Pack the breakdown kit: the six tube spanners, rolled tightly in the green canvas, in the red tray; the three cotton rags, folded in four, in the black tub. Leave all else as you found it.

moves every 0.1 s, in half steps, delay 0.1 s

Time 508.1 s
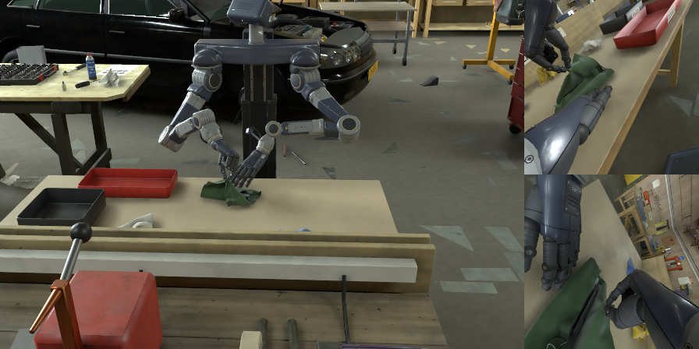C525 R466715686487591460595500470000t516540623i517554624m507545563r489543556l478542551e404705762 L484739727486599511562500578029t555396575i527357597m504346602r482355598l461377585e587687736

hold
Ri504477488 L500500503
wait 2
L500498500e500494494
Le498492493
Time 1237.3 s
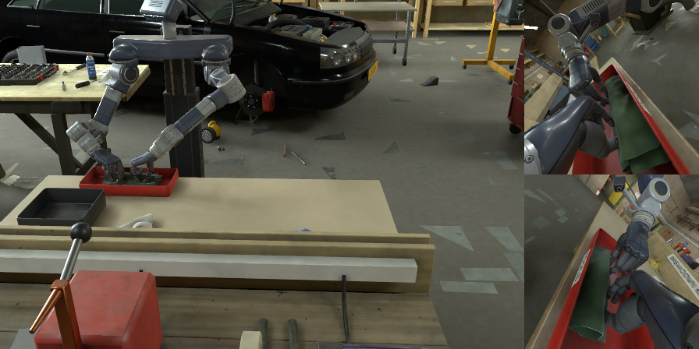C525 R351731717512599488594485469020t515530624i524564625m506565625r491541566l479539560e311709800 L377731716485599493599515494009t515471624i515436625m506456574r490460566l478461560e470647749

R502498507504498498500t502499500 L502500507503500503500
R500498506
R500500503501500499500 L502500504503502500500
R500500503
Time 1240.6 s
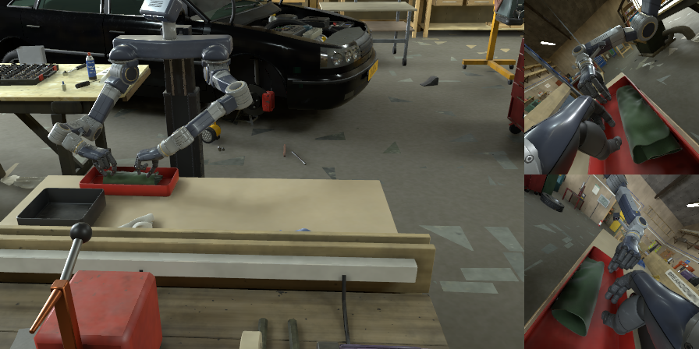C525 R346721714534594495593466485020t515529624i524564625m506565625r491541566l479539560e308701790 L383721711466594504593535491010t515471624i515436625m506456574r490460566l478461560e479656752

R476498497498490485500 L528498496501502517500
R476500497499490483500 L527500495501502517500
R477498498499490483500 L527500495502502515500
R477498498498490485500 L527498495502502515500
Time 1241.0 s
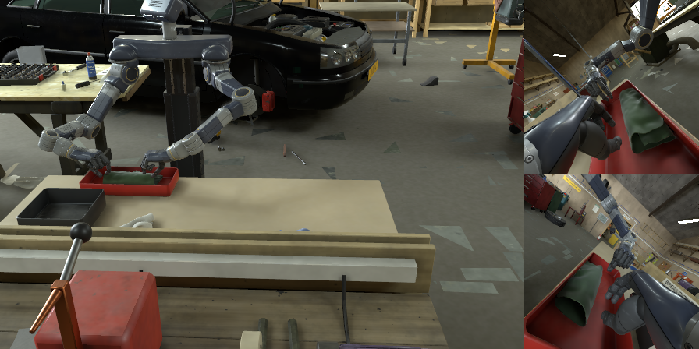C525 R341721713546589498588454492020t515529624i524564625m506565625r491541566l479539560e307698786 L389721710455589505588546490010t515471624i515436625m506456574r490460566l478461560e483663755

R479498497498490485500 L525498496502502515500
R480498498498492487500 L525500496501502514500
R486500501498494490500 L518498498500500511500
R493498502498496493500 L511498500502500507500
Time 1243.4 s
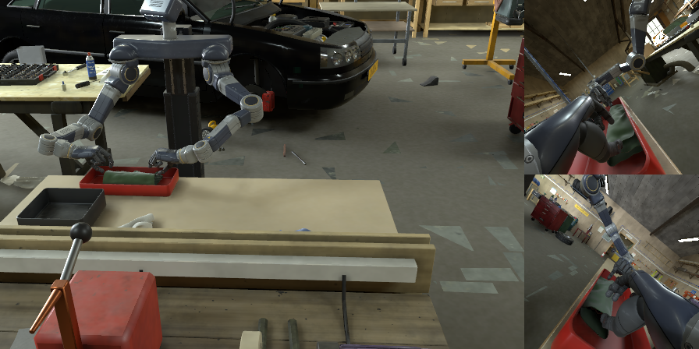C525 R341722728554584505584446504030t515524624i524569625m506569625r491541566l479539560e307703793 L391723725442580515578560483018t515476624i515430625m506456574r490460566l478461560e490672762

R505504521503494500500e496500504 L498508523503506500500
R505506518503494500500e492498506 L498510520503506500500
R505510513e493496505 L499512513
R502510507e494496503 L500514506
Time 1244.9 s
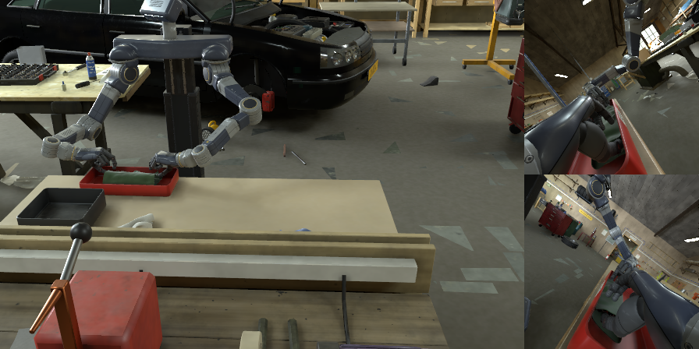C525 R342725731554584509584445505030t515524624i524569625m506569625r491541566l479539560e306703795 L390728729443580519578560481018t515476624i515430625m506456574r490460566l478461560e488675762

R509498502 L493498502
R509500502 L494500503
R506500503500502500500 L496500502
L497498503
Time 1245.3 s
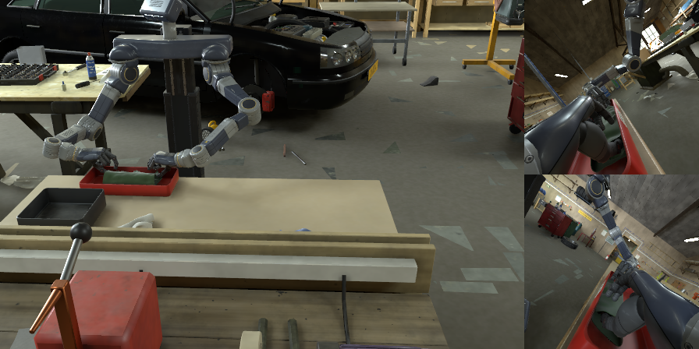C525 R344725731554584509584445505030t515524624i524569625m506569625r491541566l479539560e306704796 L389728729443580519578560481018t515477624i515430625m506456574r490460566l478461560e487675762

R501498501
hold
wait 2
Rt500501501i500498500m500497500 L501498501t501498500i500501500
R499498501497498500500t500504501i500495500m500495500 L503496500501498501500t501495500i500504500
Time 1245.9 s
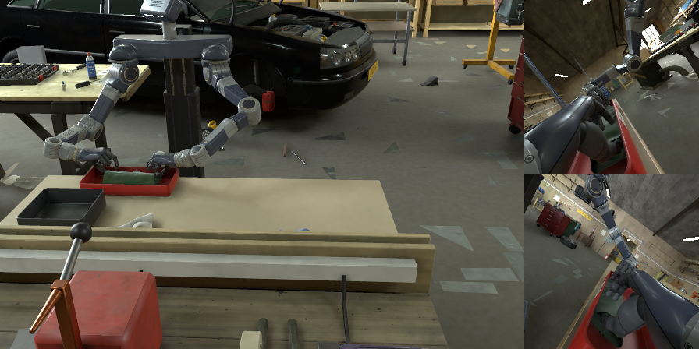C525 R344725731554584509584445505030t515524624i524569625m506569625r491541566l479539560e306704796 L388728729443580519578560481018t515477624i515430625m506456574r490460566l478461560e487675762

R496498502m500495500 L504494498
R496498502t500506500i500495500m500495500 L504494501t500496500i500504500
Rt500506500i500495500m500495500 L504494501t500497500i500504500
R499498501t500505500i500495500m500495500 L504496501t500497500i500504500
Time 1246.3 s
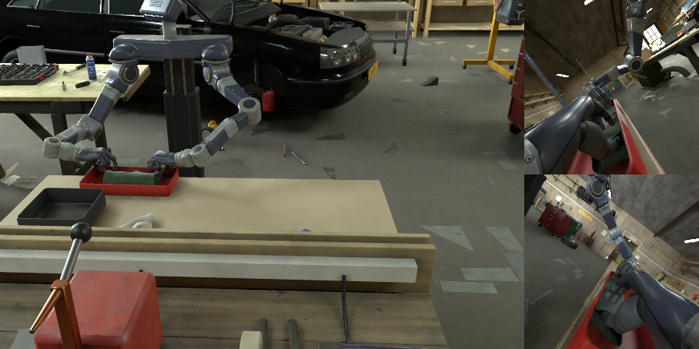C525 R343725731554584508584445506019t515529625i524563625m506563625r491541566l479539560e306704796 L389727729442579519577561482011t515471624i516434625m506456574r490460566l478461560e488675762

R496498502t500505500i500495500m500495500 L504496501t500497500i500504500
Rt500506500i500495500m500495500 L504496501t500497500i500504500
R496498502t500506500i500495500m500495500 L504498501t499497500i500504500
R496500502t500506500i500495500m500495500 L506500500t499497500i500504500
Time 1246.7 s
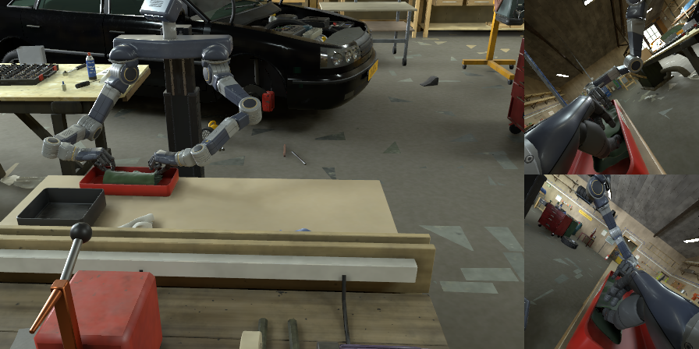C525 R343725731554584508584445506005t515536625i524557625m506557626r491541566l479539560e306703795 L390726729442579519577561482005t516468624i516439625m506456574r490460566l478461560e488675762

R496502502t500506500i500495500m500495500 L506502500t499497500i500505500
Rt500507500i500494500m500494500 L504502501t500496500i500505500
R499500501t500507499i500494499m500494499 Lt500496500i500505500
Rt501509497i499495498m500495497 Lt500496500i500505500
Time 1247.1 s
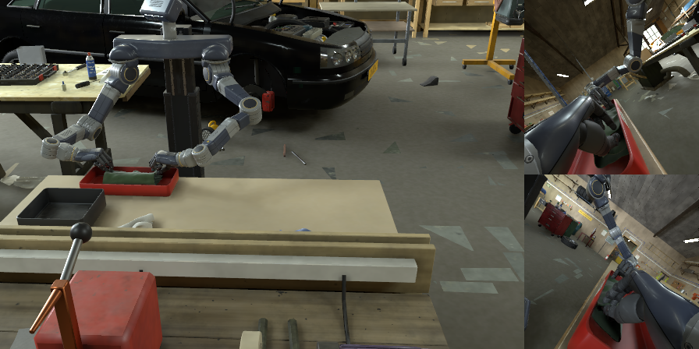C525 R342726731554584508584445506000t515540626i525552626m506553627r491541566l479539560e306703795 L391727728442579519577561482000t515464624i516445626m506456574r490460566l478461560e488675762

Rt502522493i496489496m499488494r500500498l500501498 Lt500496500i501505499
Rt503532487i495485494m498483491r500500497l501500497 Lt500496500i501506498
Rt504535485i494483493m498482490l501500497 Lt500495500i501506498
Rm498481489r499500497l501500497 Lt500494500i501505499
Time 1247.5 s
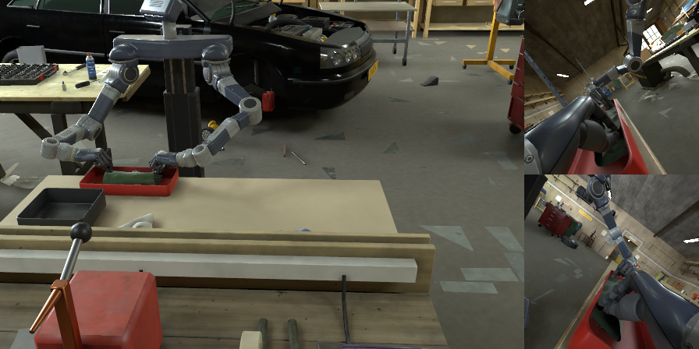C525 R342726731554584508584445506000t515542626i526547625m507552627r491541564l479539558e306703795 L391727728442579519577561482000t515462625i517448626m506456574r490460566l478461560e488675762

Rt504534484r499500497 Lt500495499i500502499
Ri493488494r500500497l500500498 Lt501486495i502513495m500500498r500500499l501500499
Rr500500497l500500498 Lt503475489i505524489m500500497r500500497l501500497
Rm498481490l500500498 Lt504470485i506531484m500500497
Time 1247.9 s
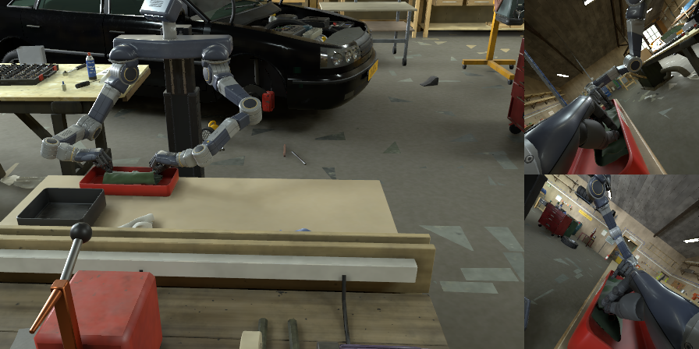C525 R342726731554584508584445506000t514543625i525548625m506552627r490540561l479539555e306703795 L391727728442579519577561482000t514459625i516447626m506456573r490460565l479461559e488675762

Ri494486494r500501497l500501498 Li506530485m500500497r500500497l501500497
Rt504533485l500501498 Lm500500497r500500497l501500497
Rr500501498 Lm500500497
Rr500501498l500501499 Lm500500497r500500497l500500498
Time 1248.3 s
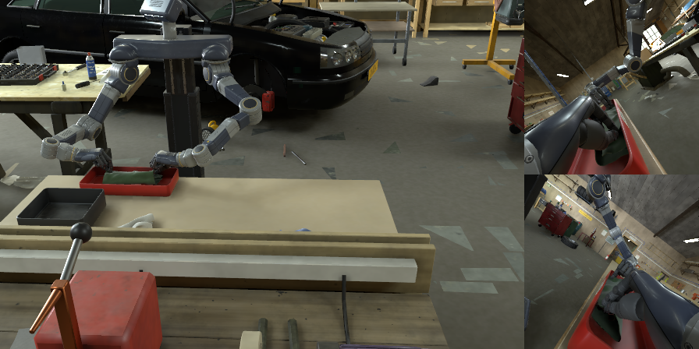C525 R342726731554584508584445506000t515543626i525548625m507551627r490541557l479540552e306703795 L391727728442579519577561482000t513459624i517450625m506456569r491460561l480461555e488675762

Lm500500497l500500498
Rr499501499l500501499 Lm500500497r500499497
Rr499501499 Lm501500497l500499498
Lm501500497
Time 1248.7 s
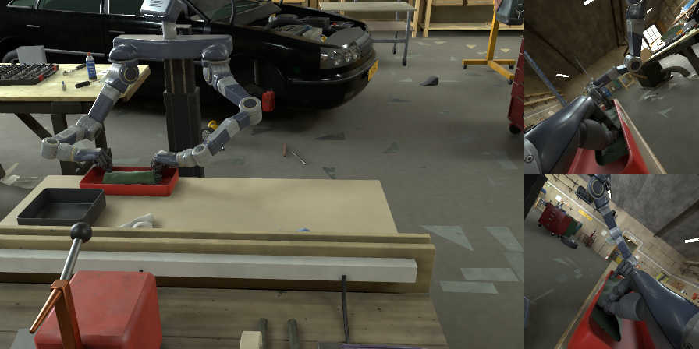C525 R342726731554584508584445506000t515543626i525548625m507551627r490542556l478541551e306703795 L391727728442579519577561482000t513459624i517450625m506456565r491459558l479461553e488675762

R501496501r500501500 L501496501499500499500m500499498r499499499
R500494500500502500500 L500492500499498499500l500499499
R501490499 L501488499498496496500r499499499
R500488497500504500500 L500486497498496496500r500499499l500499499
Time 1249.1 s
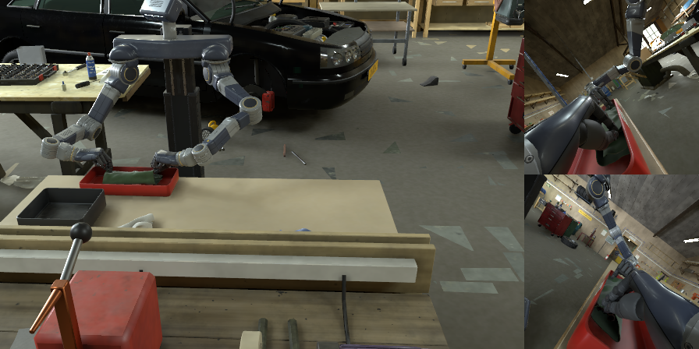C525 R342725731554584508584445505000t515543626i525548625m507551627r490543556l478541551e306703795 L390726728443580518578560482000t513459624i517450625m506455563r490458557l479459551e489673762

R501486496 L500484494497496497500r500498499
R500486494497502500500 L500484494497496497500l500499500
R501488493497502500500 L501484493
R501488493 L501486493
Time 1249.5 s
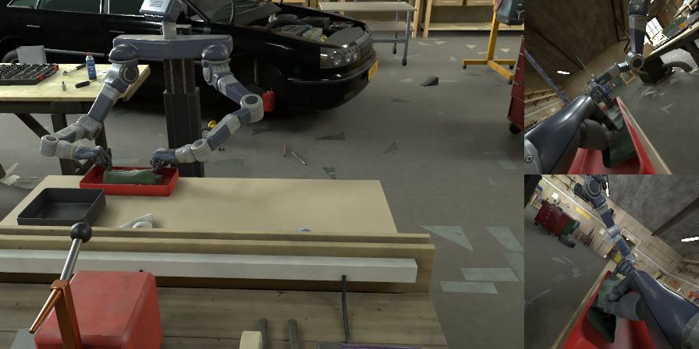C525 R341722729554584506584446504000t515543626i525548625m507551627r490543556l478541551e305703795 L390723726445582515580557484000t513458624i517450625m506455563r490457556l478458551e490671762

R501490493 L500486492
R500490492 L498488490
R500490492 L498488490
R500490492 L500488492
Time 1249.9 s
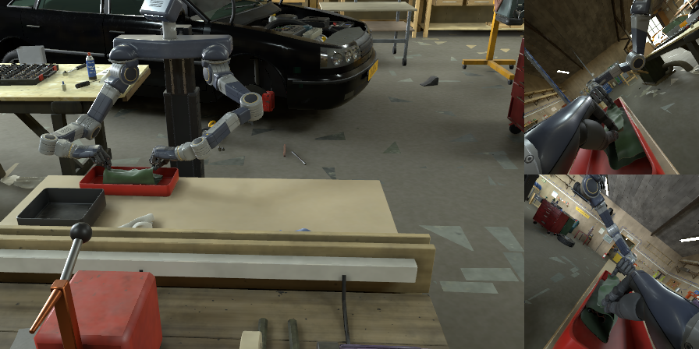C525 R341720727554584506584445504000t515543626i525548625m507551627r490543556l478541551e305701792 L390720724445582515580557484000t513458624i517450625m506455563r490457556l478458551e489669760

R500492494 L501490493
R500494497 L501492496
R501496499
hold
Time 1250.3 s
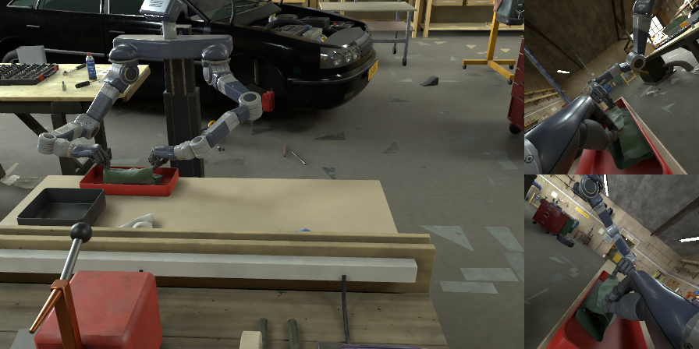C525 R341719725554584506584445504000t515543626i525548625m507551627r490543556l478541551e305700791 L390718722445582515580557484000t513458624i517450625m506455563r490457556l478458551e489668760

hold
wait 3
L500496500
R500496500503498500500 L501492499501500499500
R500492497 L501490496503502500500
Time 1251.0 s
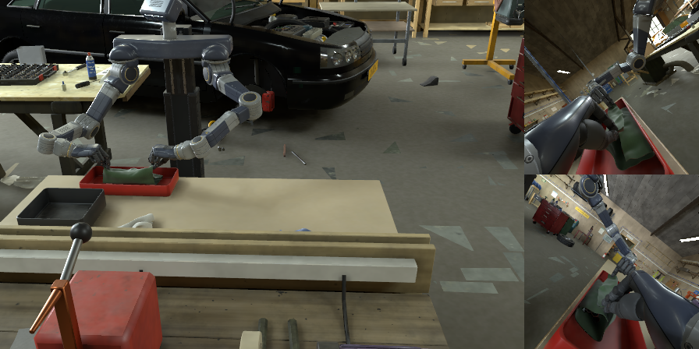C525 R341719725554584507584445504000t515543626i525548625m507551627r490543556l478541551e305699790 L390718722445582515581557484000t513458624i517450625m506455563r490457556l478458551e488668760

R501492496503498500500 L501488496503502500500
R500494497504498501500 L500488497503502500500
R500492497 L500486497503502500500
R501492499503498500500 L500486494504502498500
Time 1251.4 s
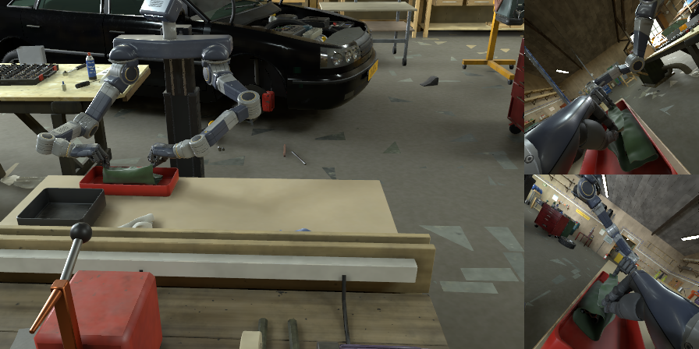C525 R341717724554584510584446503000t515542626i525548625m507551627r490543556l478541551e305697788 L390715721445582518580557484000t513458624i517450625m506455563r490457556l478458551e487667758

R501492499503498500500 L500488494
R501492496503498500500 L500488497503502500500
R501492496503498500500 L500488497503502500500
R500492497503496500500 L500488497503502500500
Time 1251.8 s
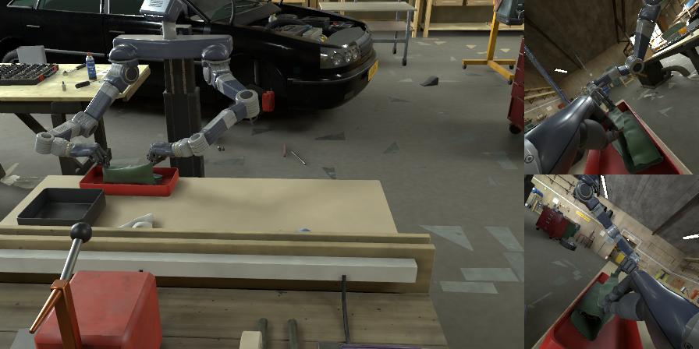C525 R341716723554583513584445503000t515542626i525548625m507551627r490543556l478541551e305695786 L390713719446582521580557484000t513459624i517450625m506455563r490457556l478458551e485665757

R500492497 L501486496503502500500
R500492497503498500500 L501486496503502500500
R501494499504498501500t504534484 L500488497503502500500
R503494500 L500492497503502500500
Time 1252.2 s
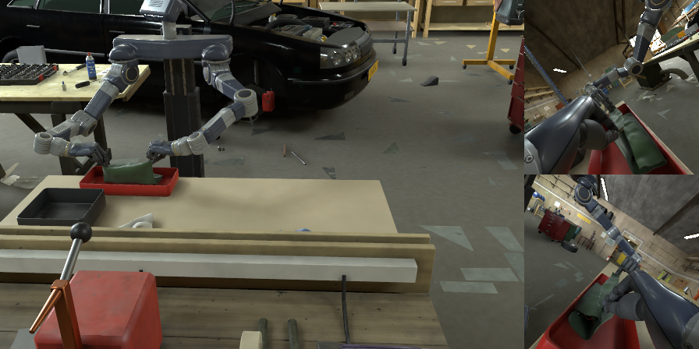C525 R341715722554583516584445503000t515542626i525547625m507551627r490543556l478541551e305693783 L390710718447581524580557484000t513459624i517450625m506455563r490457556l478458551e483664756

R501496501
hold
hold
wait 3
R500498506 L502496507
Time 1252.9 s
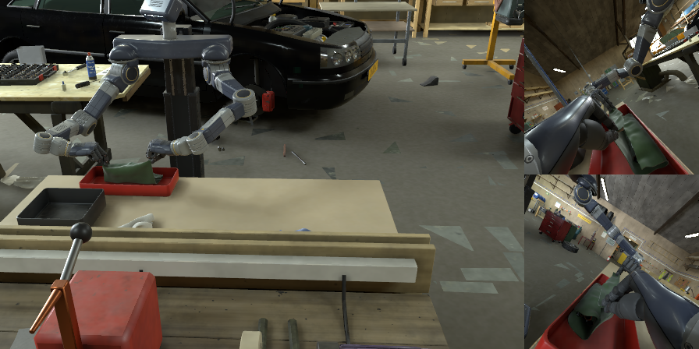C525 R341714722553583516584446503000t515542626i525547625m507551627r490543556l478541551e305693783 L390710718447581525580557484000t513459624i517450625m506455563r490457556l478458551e483664755

R502498510497500500500 L502494513497498500500
R502498515497502500500 L504494517
R502498518497502500500 L504494520497498500500
R502500518 L502496521497498500500
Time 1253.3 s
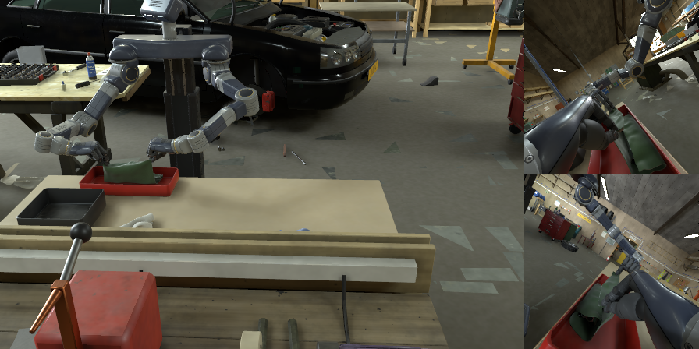C525 R341714724553583514584446504000t515542626i525547625m507551627r490543556l478541551e304696786 L390709721447581523580557484000t513459624i517450625m506455563r490457556l478458551e486663757

R504502517 L502498518
R502502515 L502500518
R502502515e493504513 L502502518
R502502515e491502513 L501504520
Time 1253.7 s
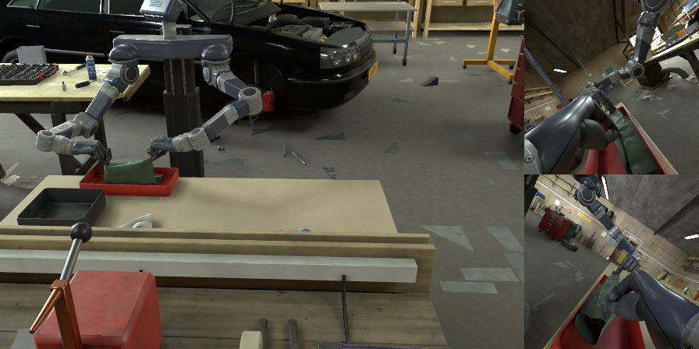C525 R341715727553583514584446504000t515543626i525547625m507551627r490543556l478541551e304698789 L390709724447582522581557484000t513459624i517450625m506455563r490457556l478458551e489663759

R502502515e492502512 L502506518
R501502514e492500512 L504506520
R501504514e493500510 L504506520
R502504513e496502510 L502506518
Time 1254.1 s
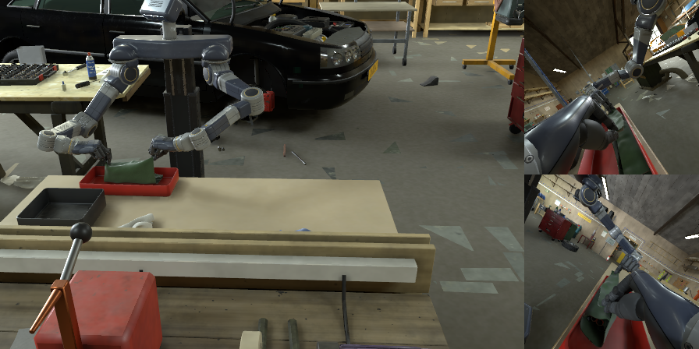C525 R341716730553583514584446504000t515543626i525547625m507551627r490543556l478541551e302698792 L391711729447582522581557484000t513459624i517450625m506455563r490457556l478458551e491664760

R502506513 L501508517
R502506513 L501508517
R502504513 L502508515
R500504511 L502508515
